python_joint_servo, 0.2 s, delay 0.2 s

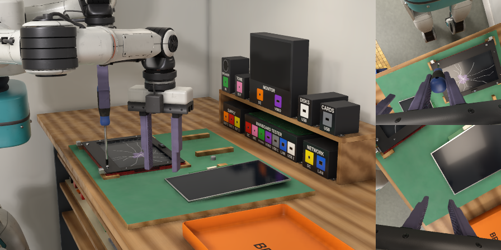R joints 104 71 -106 116 -87 85 -11, 395 -330 98, 0 0 -100, 82 -57 0, 50. L joints 100 -5 -81 95 -79 97 -87, 312 -104 194, 0 0 -100, 15 99 0, 31. Torso joints 333. Base. Camera 112 -1463 489, 28 93 -25, 96 -29 -2
right.servo_j([1.814, 1.236, -1.855, 2.030, -1.521, 1.484, -0.187])
right.gripper.move(0.050)
left.servo_j([1.743, -0.095, -1.415, 1.650, -1.387, 1.692, -1.517])
left.gripper.move(0.031)
torso.move(0.333)
base.move(0.000, 0.000, 0.000)

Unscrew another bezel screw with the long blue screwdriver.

left.servo_j([1.706, -0.102, -1.401, 1.656, -1.424, 1.715, -2.101])
left.gripper.move(0.000)
